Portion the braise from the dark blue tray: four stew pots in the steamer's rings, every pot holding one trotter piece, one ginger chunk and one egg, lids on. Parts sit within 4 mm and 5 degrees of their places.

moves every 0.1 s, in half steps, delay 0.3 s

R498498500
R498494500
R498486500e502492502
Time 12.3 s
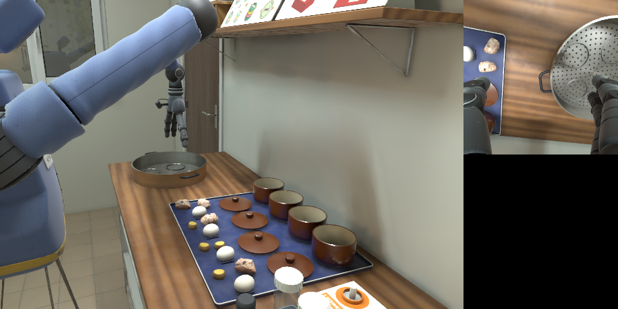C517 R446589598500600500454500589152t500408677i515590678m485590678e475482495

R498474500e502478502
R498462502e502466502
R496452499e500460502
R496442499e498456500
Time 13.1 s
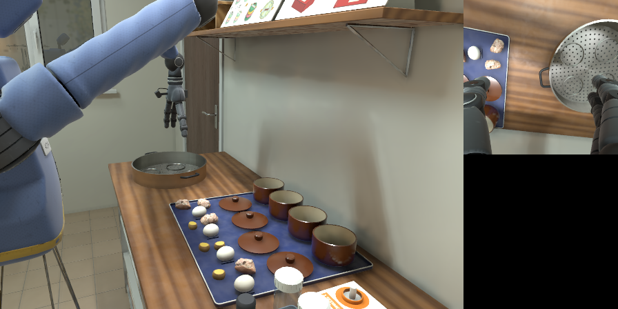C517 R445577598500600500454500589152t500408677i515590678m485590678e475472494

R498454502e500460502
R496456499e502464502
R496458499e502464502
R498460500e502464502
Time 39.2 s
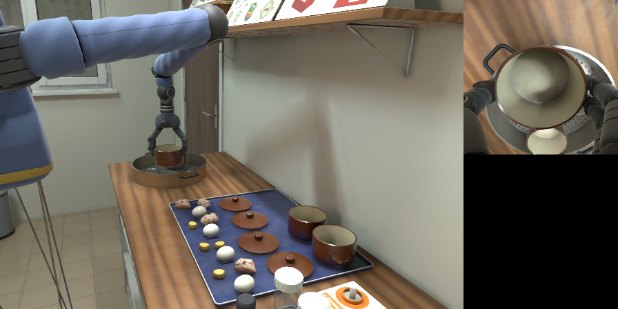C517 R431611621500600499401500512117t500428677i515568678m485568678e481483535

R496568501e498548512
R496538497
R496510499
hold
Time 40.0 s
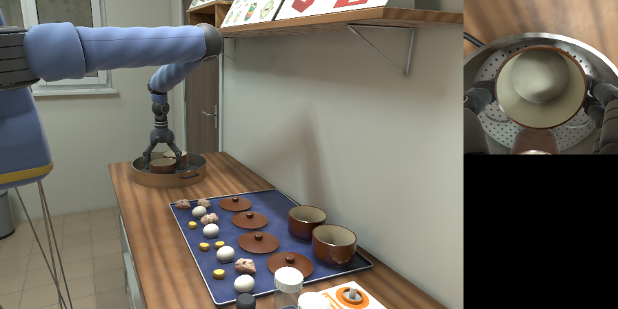C517 R425629624500600500401500512117t500428677i515568678m485568678e477496543

R496514499
R496506499
hold
hold
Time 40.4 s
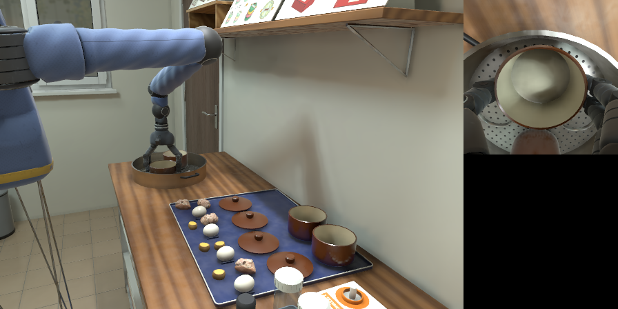C517 R425632625500600500401500512117t500428677i515568678m485568678e477498544

hold
R498498500t500510501i500491501m500491501
Rt500499500i500500501m500500501
Rt500498500i500501500m500502500
Rt500497500i500502500m500502500
Rt500497500i500503500m500503500
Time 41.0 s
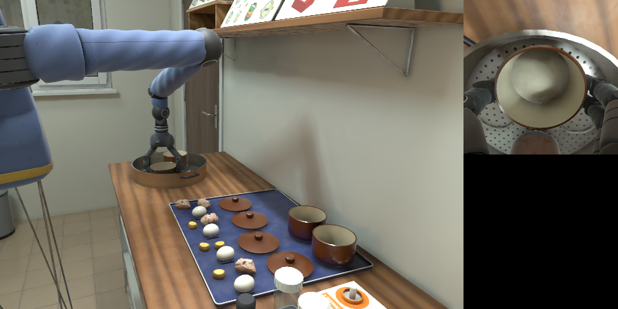C517 R425634625500600500401500512118t500428677i515568678m485568678e477499544

Rt500493500i500508500m500508500
Rt500492500i500509500m500509500
Rt500496500
hold
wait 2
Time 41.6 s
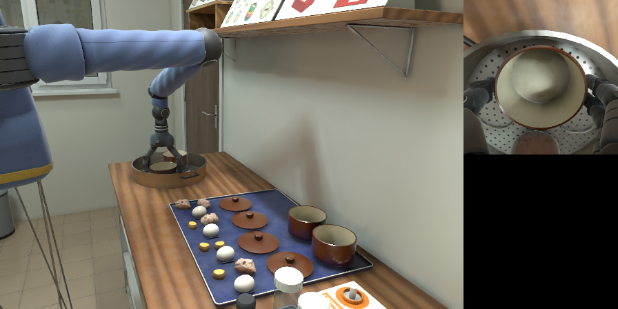C517 R425634624500600500401500512134t500420677i515577678m485576679e477499544

hold
R496478501
R496444501
R510422490500502500500e510448480
R530424472500504500500
R555446452500506500500
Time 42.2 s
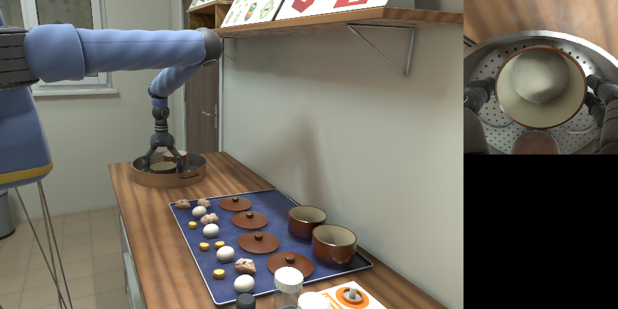C517 R425632625500600500401500512138t500419677i515580678m485579679e477498544

R574472438500508500500
R584494430498510500500e551494421
R586498428498510500500e550496416
R586498430498510500500e546496416
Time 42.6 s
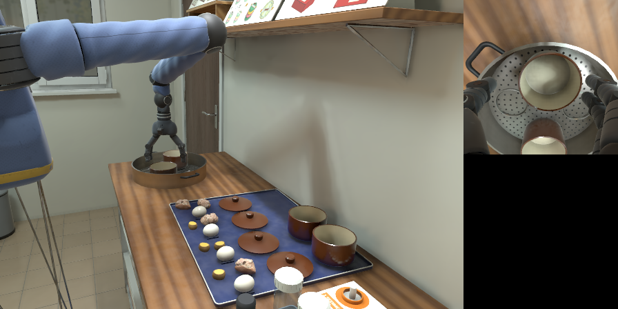C517 R431618619500600501401500514138t500419677i515580678m485579679e482488535

R584498430500510500500e542500415
R584498430500510500500e538498414
R584498428498510500500
R584498428498508500500
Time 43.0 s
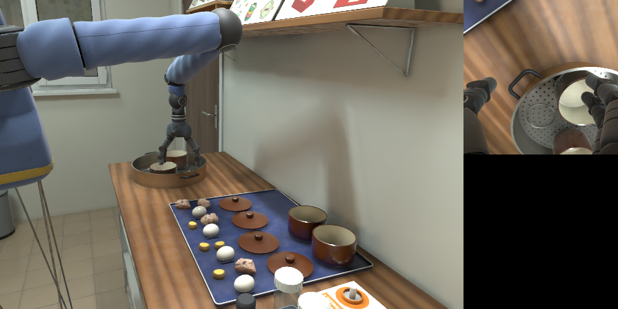C517 R449618604500600500402500521138t500419677i515580678m485579679e493486517

R584498430500508500500
R586498428500510500500e524500413
R584498428498510500500e519494418
R584496430498510498500
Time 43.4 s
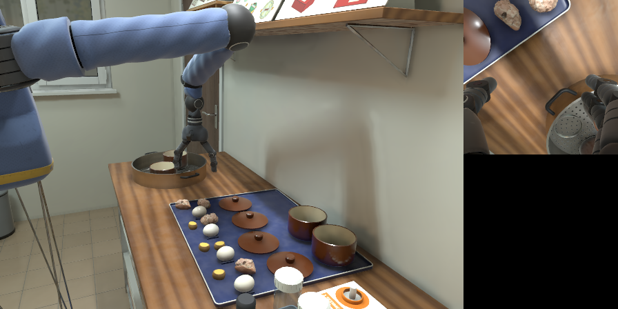C517 R467618589500600500404500528138t500419677i515580678m485579679e501486497

R584498430498510498500
R586498428500510498500
R586498428500508500500e510504420
R584498428500508500500e506502430
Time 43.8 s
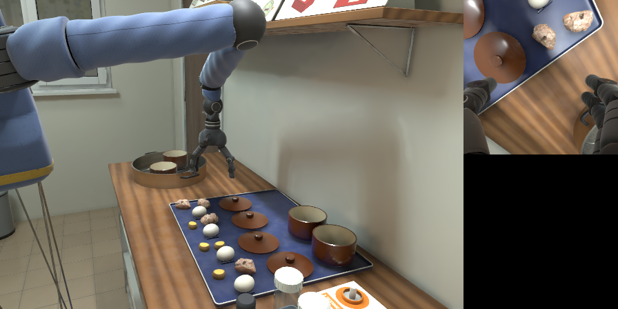C517 R486618574500600500406500535138t500419677i515580678m485579679e506485478

R582496431498510498500e504502433
R584498430498510498500e502506431
R584498430500510500500e501510437
R584498428500510500500e500510441
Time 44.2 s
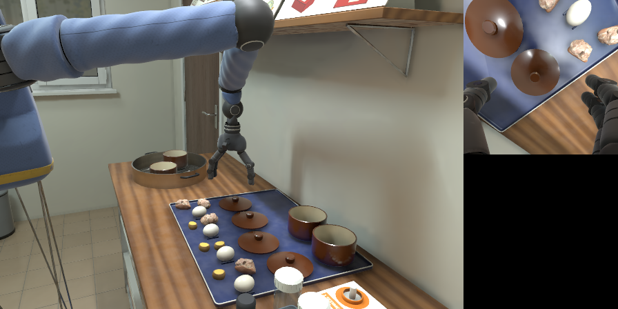C517 R505618559499600500408499540138t500419677i515580678m485579679e508485461

R584498428498510498500e499508447
R584496428498510498500e498508453
R584496428500510498500e497510454
R584496430500508498500e496508458
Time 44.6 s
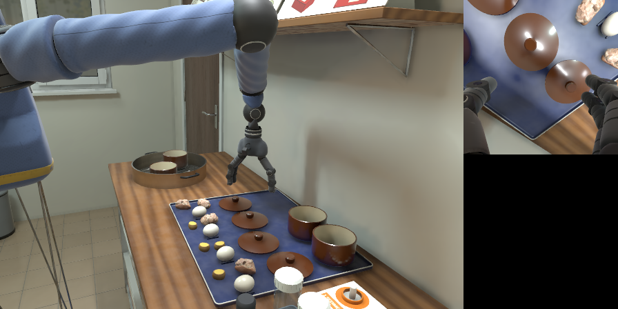C517 R523618543499600500412499547138t500419677i515580678m485579679e508486446

R586498430500508498500e497508467
R584498430498510498500
R584498428498510498500
R577496434498508498500
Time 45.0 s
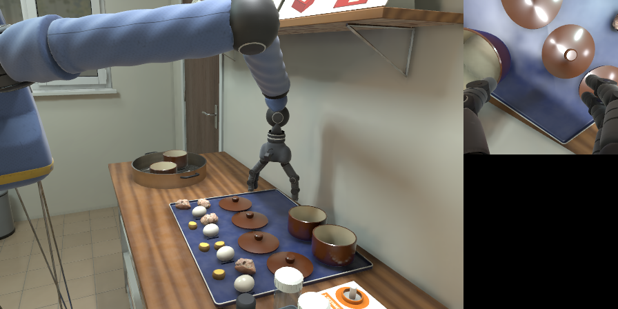C517 R542618528499600500415499553138t500419677i515580678m485579679e507487435

R564496446500508498500e501530484
R542496464e502528490
R518498481e502520498
hold
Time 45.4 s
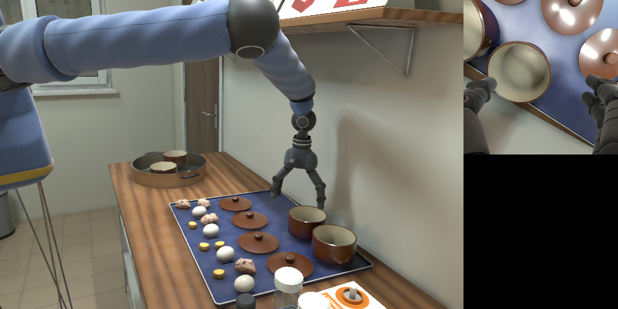C517 R560619513499600500419499558138t500419677i515580678m485579679e506489429

R496496501
hold
R496508499t500504500i500499500
R496530497t500507501i500496501m500497501
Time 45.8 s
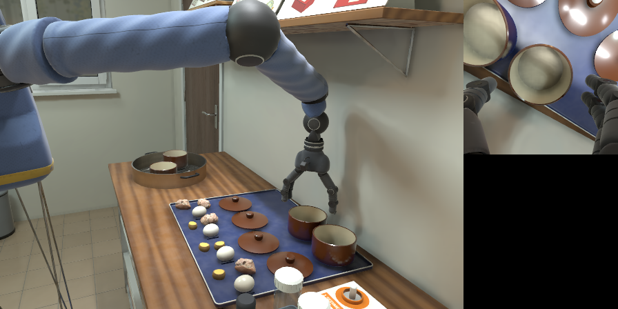C517 R566619508500600500420500560138t500419677i515580678m485579679e506492426

R498548498t500503500i500499500m500499500
R498554498t500505501i500496501m500496501
R496548499500500500500t500508501i500494501m500494501
R496536499t500509501i500493501m500493501
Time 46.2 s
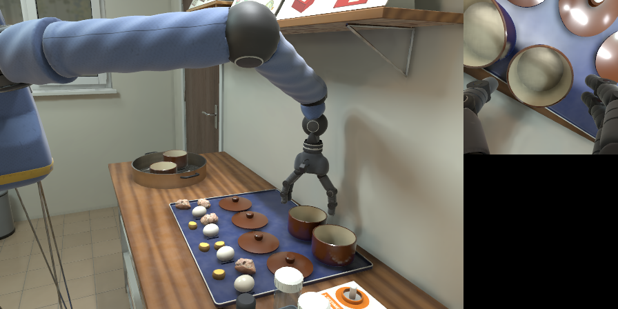C517 R566622508500600500420500560134t500422677i515579678m485579679e506494426

R496518501t500494499i500503499m500502499
R496506501t500490498
Rt500488498m500506498
Rt500496499i500502499m500503499
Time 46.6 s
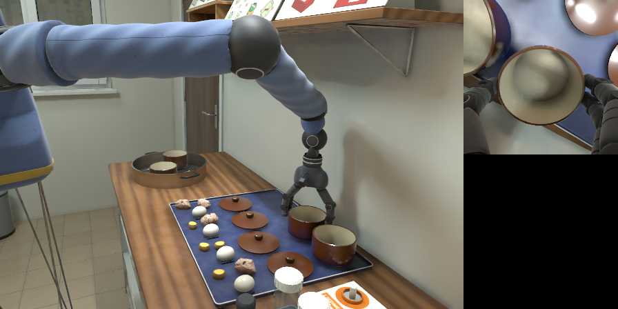C517 R566633508500600500420500560121t500429678i515573680m485573680e507499428

hold
Rt500514501i500492500m500492500
Rt500516501i500488500m500488500
Rt500513500i500488500m500488500
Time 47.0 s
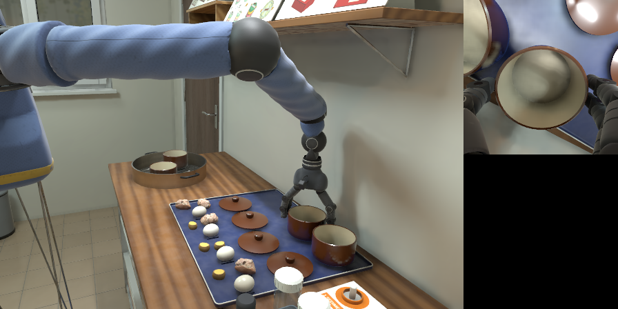C517 R566634508500600500420500560137t500419676i515578678m485578678e507500429

Rt500501500i500489500m500495500
Rt500501501i500496501m500495501
Rt500511503i500491502m500490502
Rt500520503i500487502m500486502
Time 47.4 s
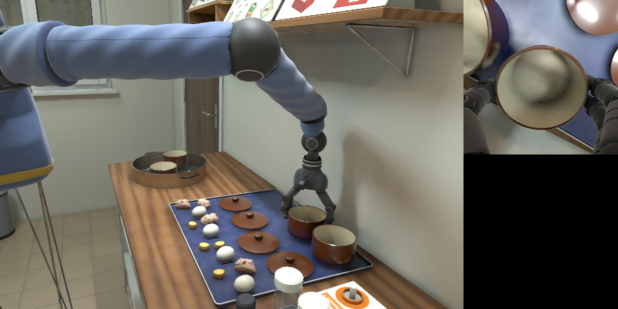C517 R566634508500600500420500560118t500429676i515570678m485570678e507500428

Rt500520502
R496484499t500522501i500483501m500482501e501494506
R496462499e499482504
R496430501
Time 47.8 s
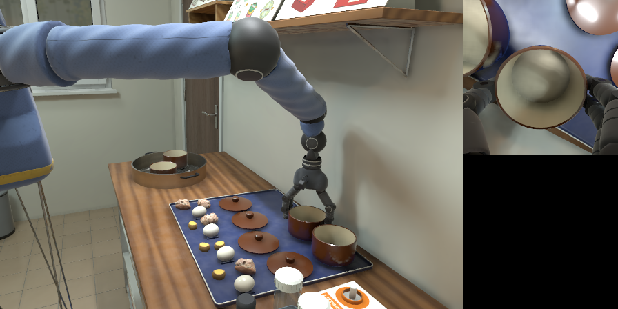C517 R566634508500600500420500560117t500429678i515568678m485569678e507500428

R493402503
R478398518500502500500
R455418540498506500500
R433448560498512502500e503482525
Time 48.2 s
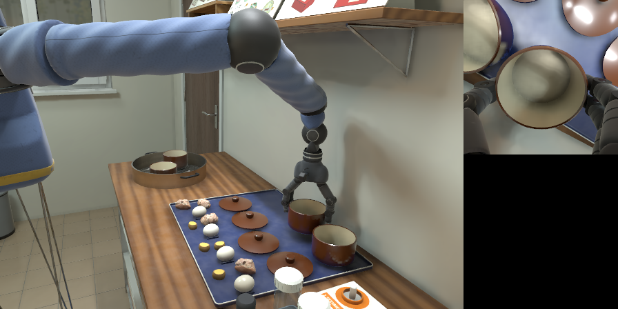C517 R566625508500600500420500560117t500430677i515569678m485569678e507496427

R422472572500514502500e506490538
R413490574500514502500e508498542
R411496574500516500500e508504542
R411496574500516500500e508506542
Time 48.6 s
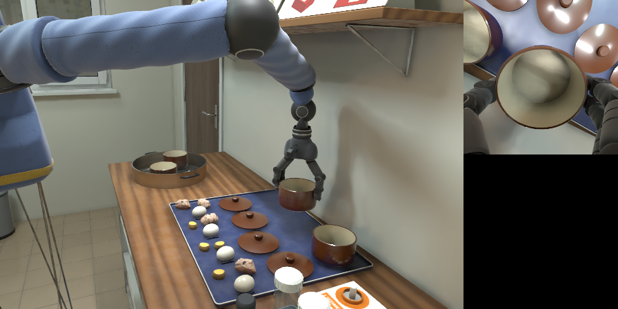C517 R556610517500600500424500565117t500430677i515569678m485569678e506489426

R413494574500516502500e508506551
R413494574502514502500e507504557
R413496574502514500500e505504554
R413496574502516500500e505506556
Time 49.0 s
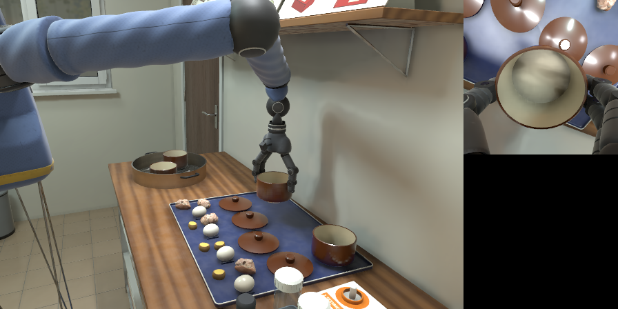C517 R538610532501600500432501573117t500430677i515569678m485569678e507488434

R413494574500516502500e505510566
R413494574500516502500e503508572
R413496576502516500500e500504569
R413498574502514500500
